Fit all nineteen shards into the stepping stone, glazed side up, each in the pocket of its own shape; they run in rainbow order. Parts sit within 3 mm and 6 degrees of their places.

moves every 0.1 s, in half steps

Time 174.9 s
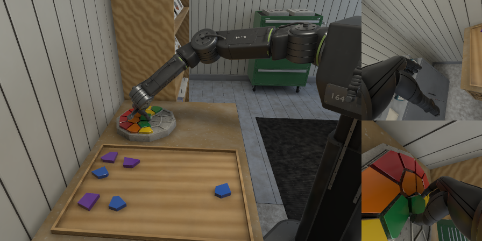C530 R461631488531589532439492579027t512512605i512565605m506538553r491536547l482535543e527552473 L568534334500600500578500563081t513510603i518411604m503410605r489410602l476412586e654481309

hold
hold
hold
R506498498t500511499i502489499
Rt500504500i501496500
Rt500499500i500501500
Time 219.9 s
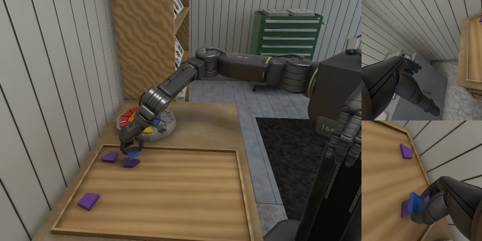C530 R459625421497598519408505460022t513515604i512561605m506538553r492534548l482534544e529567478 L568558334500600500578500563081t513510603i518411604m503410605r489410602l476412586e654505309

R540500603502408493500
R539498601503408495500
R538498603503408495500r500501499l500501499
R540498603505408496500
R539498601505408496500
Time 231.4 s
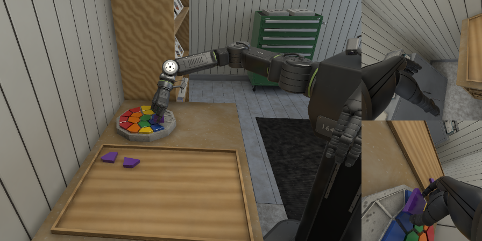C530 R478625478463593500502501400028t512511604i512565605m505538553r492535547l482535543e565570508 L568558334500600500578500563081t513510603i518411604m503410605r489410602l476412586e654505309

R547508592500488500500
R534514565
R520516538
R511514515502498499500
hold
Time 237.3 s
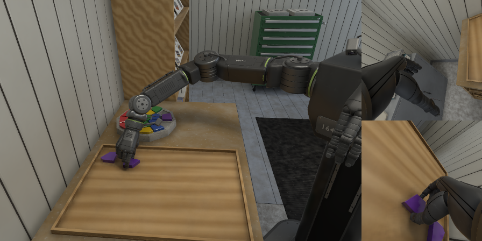C530 R454638421482598505478500403023t513514605i513563606m505537562r492534556l482533550e529571476 L568558334500600500578500563081t513510603i518411604m503410605r489410602l476412586e654505309

Rt500502500i500497500
Rt500507499i501493499m500500499r500500499l500500499
Rt500513498i501488497m500500497r500500497l501500498
Rt501514497i502487496
Rt501516497i501485496m500500497l501500498
Rm500500497r500500498l500500498
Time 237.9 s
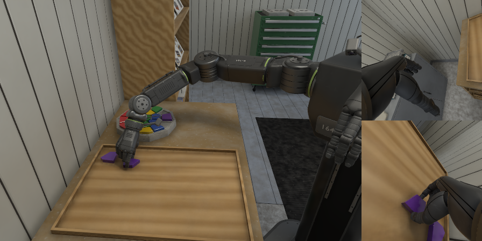C530 R454638421482598505478500403021t513516604i513561605m505537559r492533553l483533548e529571476 L568558334500600500578500563081t513510603i518411604m503410605r489410602l476412586e654505309

R504492499t501515497r500500498
R504480499i502486497m500500497r500500498l500500498
R507464504498504501500
R512448511498510501500m500500498r500500498l500501498
R519440528498524501500m500500498r500500498
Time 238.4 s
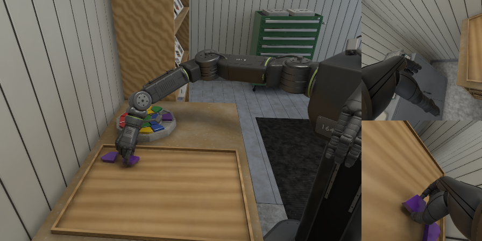C530 R454633421482598504476500403020t513516604i513561605m505537555r492533550l482533545e530570478 L568558334500600500578500563081t513510603i518411604m503410605r489410602l476412586e654505309

R529440548498540501500
R540454569497560503500m500501498r500501498l500501498
R550472589495576504500
R556486600494588506500
R560494607494594506500
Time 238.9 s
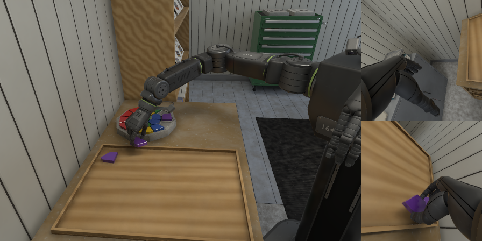C530 R462625436483598510438497421021t513516604i513561605m505538553r492534548l482535543e543569494 L568558334500600500578500563081t513510603i518411604m503410605r489410602l476412586e654505309

R561496609494598508500r499501499e580512557
R561496611494600508500e572518545
R559498612497600509500
R559498612497600509500
R556500608499596509500
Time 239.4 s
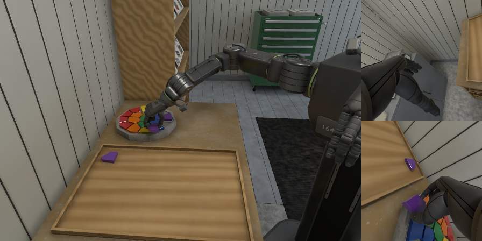C530 R474625460487598517402490480021t513516604i513561605m505538553r491535547l482535543e561572506 L568558334500600500578500563081t513510603i518411604m503410605r489410602l476412586e654506309

R552498601500590508500
R545502587502576506500
R537508566503560503500
R527512546502540501500
R516514524502522501500e491504497
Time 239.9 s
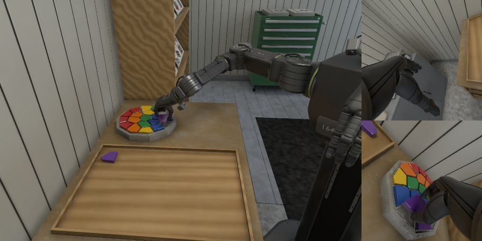C530 R482626477493597522406486530021t513516604i513561605m505538553r491535547l482535543e567572508 L568558334500600500578500563081t513510603i518411604m503410605r489410602l476412586e654506309

R508510512e491506497
R505506503
hold
hold
hold
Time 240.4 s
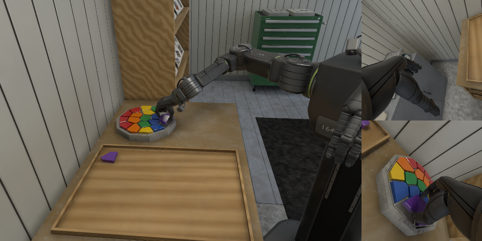C530 R483627478493597523407485534021t513516604i513561605m505538553r491535547l482535543e567573508 L568558334500600500578500563081t513510603i518411604m503410605r489410602l476412586e654506309

R503506497
R505512494502498499500
R505518494
R505518496
R504514499
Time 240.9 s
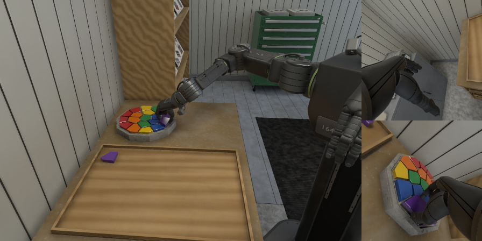C530 R483630477493597523407485533021t513516604i513561605m505538553r491535547l482535543e566573508 L568558334500600500578500563081t513510603i518411604m503410605r489410602l476412586e654506309

R504510501
hold
hold
hold
R504500499t501511498i502489498r500501500
Rt500504500i500496500
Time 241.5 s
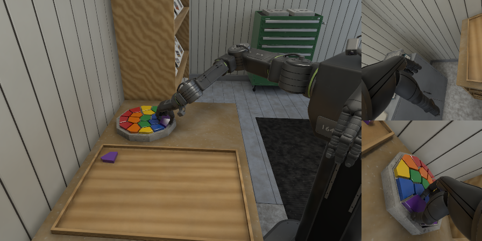C530 R483631477493597524407485533021t513516604i513561605m505538553r491535547l482535543e566573508 L568558334500600500578500563081t513510603i518411604m503410605r489410602l476412586e654506309

Rt500499500i500501500r500499500
R502494499r500499500
R502486499t500498500i500502500
R502476499t500498500i500502500
R498470492t500494500i500506500m500500501r500500501l500500501
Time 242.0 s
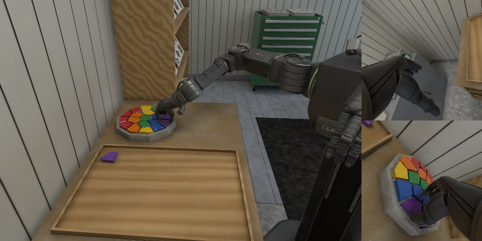C530 R483629477493597524407485533025t512513605i513564605m505538553r491535547l482535543e566573508 L568558334500600500578500563081t513510603i518411604m503410605r489410602l476412586e654506309

R486470483498500501500t500490500i500511500m500499505r500500503l501498502
R468478464496500499500t500491500i500510500m500498506r500501504l500498505
R448488447491500499500m500499506r500499505l500499503
R427494426489502497500m500500505l500500502
R410496411486502496500r500500502l501500501
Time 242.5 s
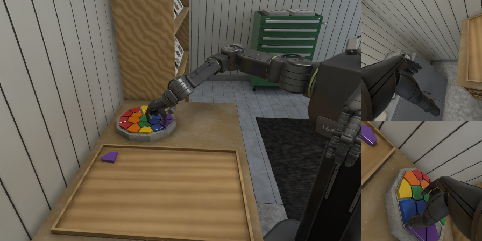C530 R473626468495598519407489534040t512503605i512575605m505536560r492534553l482533547e557571504 L568558334500600500578500563081t513510603i518411604m503410605r489410602l476412586e654506309

R400498399486502496500r500500502l501500501
R397498396484502496500m500500501l500500501
R396498394485502498500m500500501r500500502l500500501e387480392
R396498394485502498500l500500501e395480382
R399500395485502498500r500500501l500500501e404482371 Le480494504
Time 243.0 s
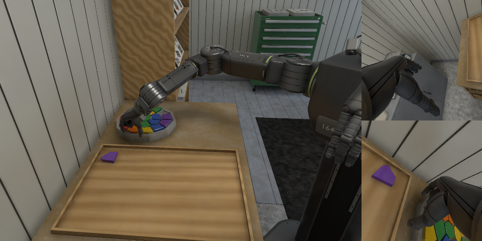C530 R451626446499600508407496537040t513503605i513575605m505537562r492534555l482533549e534568485 L568558334500600500578500563081t513510603i518411604m503410605r489410602l476412586e654505309

R403504402485502498500l500500501e417490366
R417512414487502500500
R435520432489502499500
R459524454l501500501
R477522474496500501500
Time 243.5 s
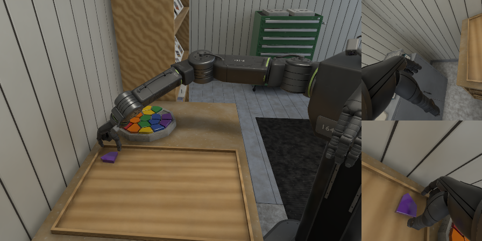C530 R436629430501600501408501538040t513503605i513575605m505537562r492534555l482533550e522567463 L568558334500600500578500563081t513510603i518411604m503410605r489410602l476412586e654505309

R492514488
hold
hold
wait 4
R507498502
hold
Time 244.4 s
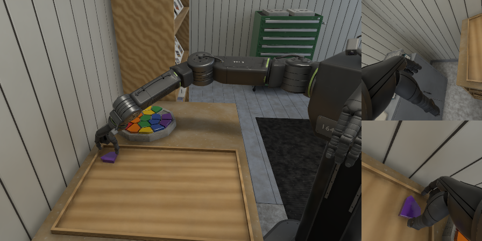C530 R435631429500600500407500538040t513503605i513575605m505537562r492534555l482533550e521568460 L568558334500600500578500563081t513510603i518411604m503410605r489410602l476412586e654505309

hold
hold
R505516503t500502500i500498500
R503530503t500504500i500496500
R503538503i500496500
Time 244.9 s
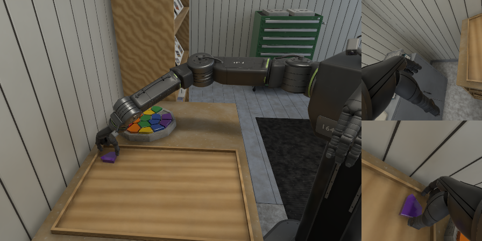C530 R434634430500600500407500538037t513505605i513572605m505537562r492534555l482533550e521569460 L568558334500600500578500563081t513510603i518411604m503410605r489410602l476412586e654505309

R504532501t500503500i500496500
R504522501t500503500i500496500
R506510500t500503500i500495500
R506504500t500503500i500495500
Rt500503500i500495500
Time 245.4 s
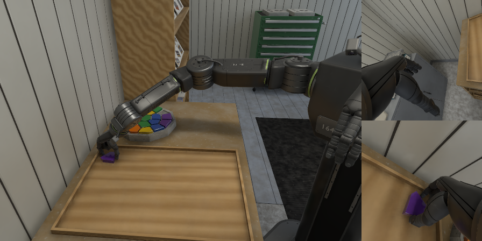C530 R434638430500600500407500538029t512509605i513566605m505537562r492534555l482533550e521571459 L568558334500600500578500563081t513510603i518411604m503410605r489410602l476412586e654505309

Rt500504500i500495500
Rt500504500i500495500
Rt500501500i500499500
Rt501505499i501494499m500500499r500500499l500500499
Rt501510499i501490498m500500497r500500497l500500498
Rt501512499i501488498
Rt500513498i501487497m500500497l501500498
Rt500514498i501487497m500500497r500500498l501500498
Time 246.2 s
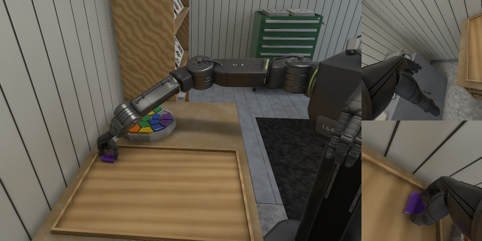C530 R434638430500600500407500538024t513512604i512562605m505537559r492534553l482533548e521571459 L568558334500600500578500563081t513510603i518411604m503410605r489410602l476412586e654505309

R506492500i502486497r500500498
R506480500t501514498m500500497r500500498l500500498
R508466500500496500500r500500498l500500498
R512456498500490500500t501515498m500500498r500500498
R520458496500478500500i501486497m500500498r500500498l500500498
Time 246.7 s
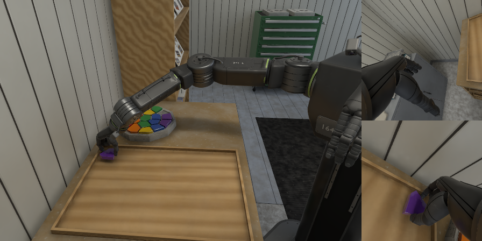C530 R435633430500600500406500535024t512512604i513562605m505537555r492534550l482533545e521569461 L568558334500600500578500563081t513510603i518411604m503410605r489410602l476412586e654505309

R530470495500464500500
R541482492500446500500
R553492490500430500500m500501499r500501499l500501499
R561496488499420498500
R565498486499414498500
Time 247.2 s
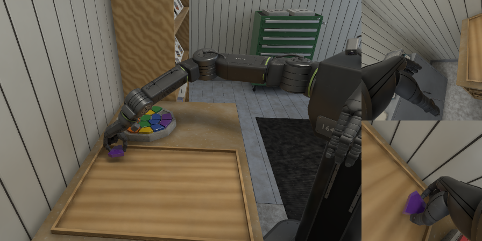C530 R442630428500600501400500499024t512512605i512562605m505537553r492534548l482534543e527568473 L568558334500600500578500563081t513510603i518411604m503410605r489410602l476412586e654505309

R563498487498414499500
R559500486498418501500m500500499r499501499l500501499
R551504489498432501500
R541510492500446500500
R529516493499464498500
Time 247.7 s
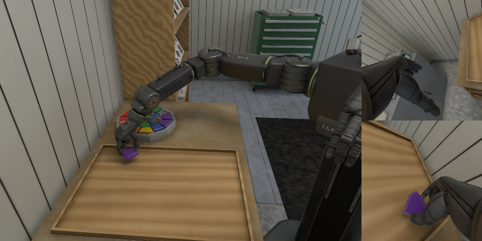C530 R453631426500600501416500445025t512512605i512562605m505538552r491535547l482535542e532569482 L568558334500600500578500563081t513510603i518411604m503410605r489410602l476412586e654505309

R518516497499480498500
R510512497
hold
R506502498
hold
hold
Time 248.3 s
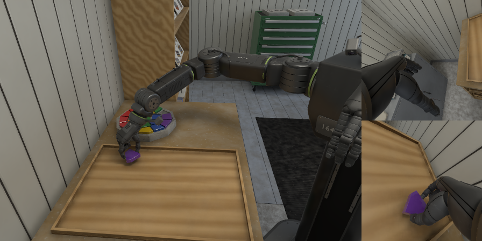C530 R454633426500600501420501440025t512512605i512562605m505538552r491535547l482535542e533570482 L568558334500600500578500563081t513510603i518411604m503410605r489410602l476412586e654505309

hold
R506506500e490496486 Le481500506
R506514500500502500500
R506520500502504499500
R506520500
R506516500
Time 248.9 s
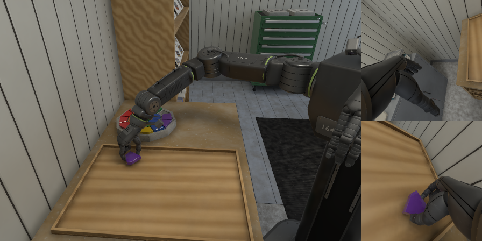C530 R454636426501600501419501441025t512512605i512562605m505538552r491535547l482535542e532569482 L568558334500600500578500563081t513510603i518411604m503410605r489410602l476412586e654505309

R506510498
R506504498
hold
hold
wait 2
R504500499t500511498i501489498r500501500
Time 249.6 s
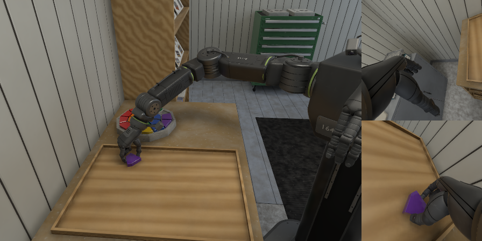C530 R455638426501600501419501442025t512512605i512562605m505538552r491535547l482535542e532570481 L568558334500600500578500563081t513510603i518411604m503410605r489410602l476412586e654505309

Rt500504500i501496500
Rt500499500i500501500r500499500
R506496500t500499500i500501500r500499500
R506486500t500499500i500502500
R506474500t500498500i500502500
R506462498501506502500t500495500i500507500m500500502r500500501l500500501
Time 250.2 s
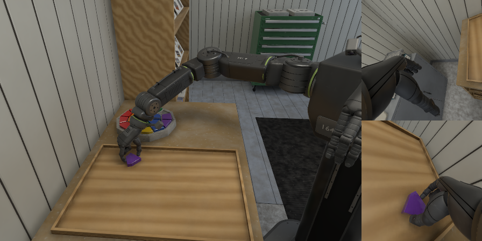C530 R454636426501600501419501442028t512510605i512564605m505538552r491535547l482535542e532569482 L568558334500600500578500563081t513510603i518411604m503410605r489410602l476412586e654505309

R504458499501516502500t500490500i500512500m500499505r500499503l500499503
R504468499500532500500i500512500m500498506l501497504
R504480501500550500500m500499506r500499506l500499503
R506492500500568500500m500500505l500500502
R504496501499582502500l500500501
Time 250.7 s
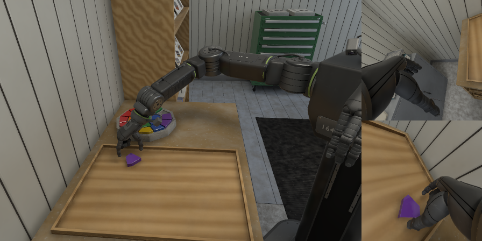C530 R455631426501600501407502464044t512500605i512577605m505536560r491533553l481533546e533568483 L568558334500600500578500563081t513510603i518411604m503410605r489410602l476412586e654505309

R504498499499592502500r500500502l501500501
R504498499499596504500m500500501l500500501
R504498499501596502500r500500501l500500501e462496443
R504498501501592502500l500500501
R504498501501580502500l500500501
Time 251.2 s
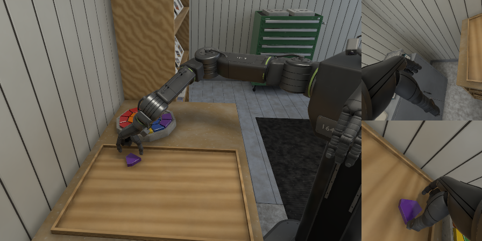C530 R455631426501600500404501528044t512500605i512578605m505536562r491533555l482533548e528568475 L568558334500600500578500563081t513510603i518411604m503410605r489410602l476412586e654505309

R504500501501564502500l501500501
R504500501502544501500l501500501
R504500499502526499500
Rl500500501
R504498501500506500500
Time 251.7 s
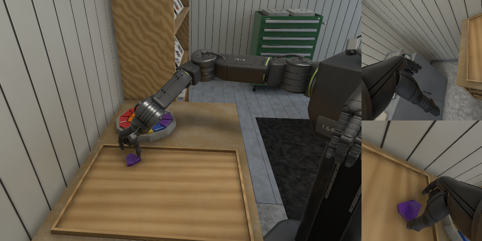C530 R455631426500600500418500557044t512500605i512578605m505536562r491533555l482533549e525568469 L568558334500600500578500563081t513510603i518411604m503410605r489410602l476412586e654505309

R504498501
hold
hold
R504516501t500502500i500497500
R504530501500502500500t500504500i500495500
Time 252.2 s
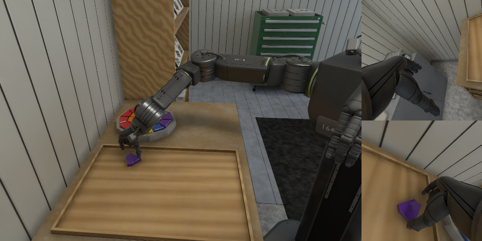C530 R455632426500600500418500558043t512501605i512576605m505536562r491533555l482533550e525568469 L568558334500600500578500563081t513510603i518411604m503410605r489410602l476412586e654505309

R504538501500504500500
R504532501t500504500i500495500
R504522501t500504500i500495500
R504512501i500495500
Rt500503500i500495500
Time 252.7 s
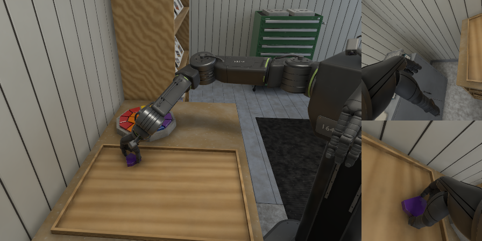C530 R455637426500600500419500559033t512506605i512568605m505536562r491533555l482533550e524570467 L568558334500600500578500563081t513510603i518411604m503410605r489410602l476412586e654505309

Rt500503500i500495500
Rt500504500i500495500
R504500501t501500500i501500500
Rt501504500i501495500
Rt501510500i501490499m500500498r500501498l500500498
Rt500514499i501486498m500500497r500500497l501500498
hold
Rt501515498i502485497m500500497r500500498l501501498
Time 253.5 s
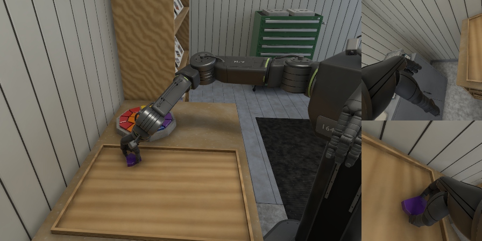C530 R455638426500600500419500559029t512509605i512565605m505536559r492533553l482533548e524570467 L568558334500600500578500563081t513510603i518411604m503410605r489410602l476412586e654505309

Rm500500497r500500498
R502492499r500500498l500500498
R502480499m500500497r500500498l500500498
R506464505500496500500e498488501
R511450515501490502500m500500498r500500498l500500498e506482519
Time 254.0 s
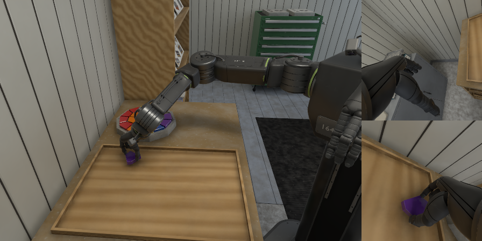C530 R455634427500600500419500558029t513509604i513564605m505536555r492534550l482534545e524569468 L568559334500600500578500563081t513510603i518411604m503410605r489410602l476412586e654505309

R517442536501478502500
R526442563501462504500m500501498r500501498l500501498
R535454594501444504500
R546472622502428506500
R552486641502418506500
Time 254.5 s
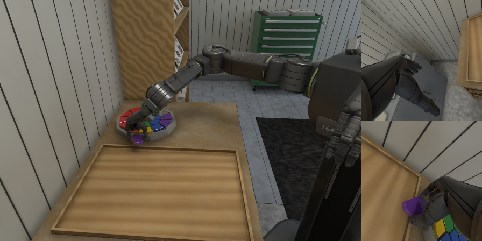C530 R460625443497600500404497527029t513509604i513564605m505537553r492534548l482535543e537568487 L568558334500600500578500563081t513510603i518411604m503410605r489410602l476412586e654505309

R556496648502412508500
R556498650500410508500r500501499e634524591
R556498650499410509500
R555498651497410509500
R551498652497412509500
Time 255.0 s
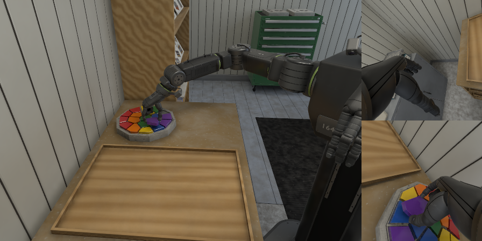C530 R471625475494600497407493464029t513509604i513564605m505537553r492535547l482535543e565572507 L568558334500600500578500563081t513510603i518411604m503410605r489410602l476412586e654505309

R547496647495414510500
R545496635494418508500
R543498614494424508500
R535502588494440506500
R527506561495456504500
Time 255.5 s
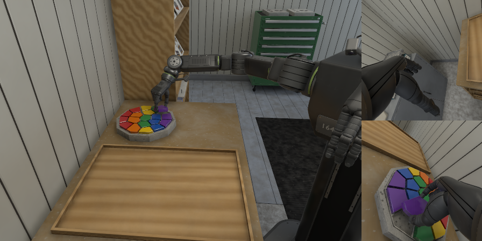C530 R478626500491599489437486424029t513509604i513564605m505537553r492535547l482535543e569579508 L568558334500600500578500563081t513510603i518411604m503410605r489410602l476412586e654505309

R516508533499474502500
R510508514
hold
hold
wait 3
R505498496
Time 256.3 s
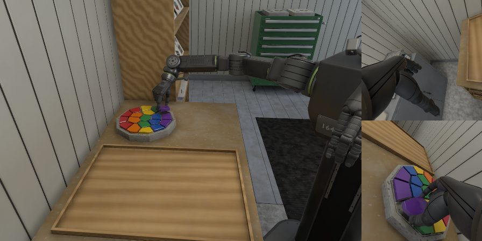C530 R479627503492599489443486419029t513509604i513564605m505537553r492535547l482535543e566580507 L568558334500600500578500563081t513510603i518411604m503410605r489410602l476412586e654505309

R505498494
hold
hold
hold
R507506496
R509512495
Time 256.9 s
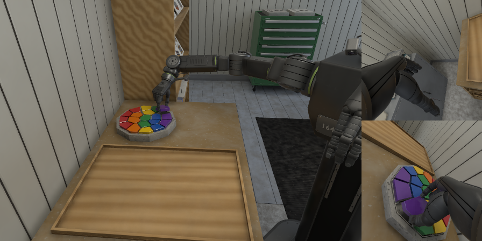C530 R479627503492599489443486419029t513509604i513564605m505537553r492535547l482535543e566580507 L568558334500600500578500563081t513510603i518411604m503410605r489410602l476412586e654505309

R509518495
R507518496
R505514496
R506510498
hold
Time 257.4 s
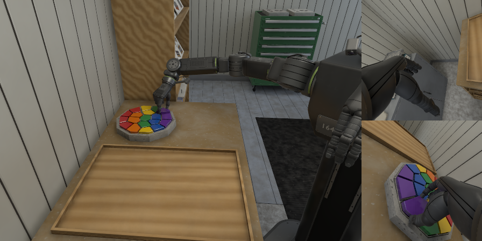C530 R480631503492599489443486419029t513509604i513564605m505537553r492535547l482535543e566581507 L568558334500600500578500563081t513510603i518411604m503410605r489410602l476412586e654505309

hold
hold
hold
Rt501511499i500489498r500501500
R504498499t500504500i500496500r500501500
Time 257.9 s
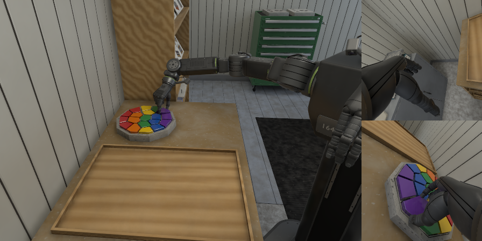C530 R480631503492599489443486419029t513509604i513564605m505537553r492535547l482535543e566581507 L568558334500600500578500563081t513510603i518411604m503410605r489410602l476412586e654505309

R506496498t500499500i500501500r500499500
R505492496499498502500t500498500i501501500r500499500
R505482496t500498500i501501500
R505470496500500500500t499498500i500502500
R506454498t500495500i500507500m500499502r500500501l500500501
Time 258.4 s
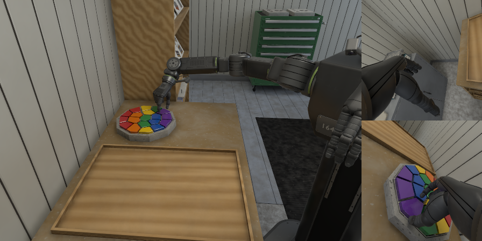C530 R480630503491599488444485419032t514507605i513566605m505537553r492535547l482535543e567580507 L568558334500600500578500563081t513510603i518411604m503410605r489410602l476412586e654505309

R504440499505500496500t499495500i499509500m500500505r500499505l501498502
R503430497508500493500t500497500m500499507r500499504l500498504e479464498
R503426495514500490500l500499503e474450497
R503430495515500489500m500500504r500500502l500500502e474444496
R502440493514500490500m500500503l500501503e473448494
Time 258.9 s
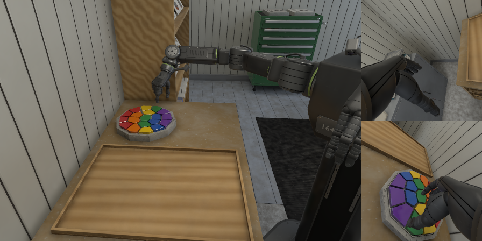C530 R480615503496600495443494418041t513503605i513575606m505536560r492534551l482533546e566573508 L568558334500600500578500563081t513510603i518411604m503410605r489410602l476412586e654505309

R503460495510500493500t499500500r500500502e474462491
R503480497l500500502e477478492
R503492497503500497500r500500502
hold
R504498499r500500502l501499501
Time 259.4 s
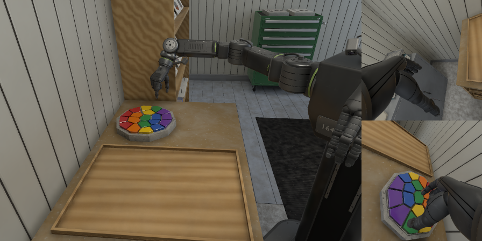C530 R480610502500600500443500418041t512502605i513575606m505536562r492534554l482533549e565568508 L568558334500600500578500563081t513510603i518411604m503410605r489410602l476412586e654505309

hold
hold
hold
hold
hold
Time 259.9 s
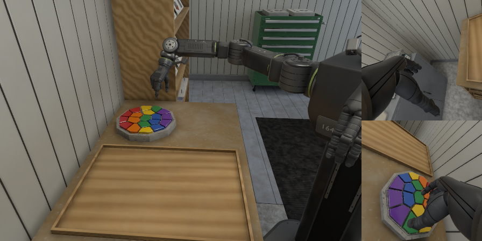C530 R480610503500600500443500418041t512502605i513575606m505536562r492534555l483533550e565568508 L568558334500600500578500563081t513510603i518411604m503410605r489410602l476412586e654505309

hold
hold
